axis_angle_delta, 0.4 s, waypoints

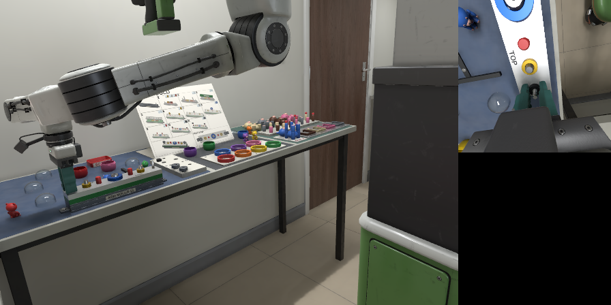R 661 417 865, 0 0 -100, -99 -13 0, 19. Base. Camera -286 469 1171, 82 -50 -27, -53 -85 -7

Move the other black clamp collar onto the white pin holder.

position: 0.2 -0.6 3.8; gripper: 0.0
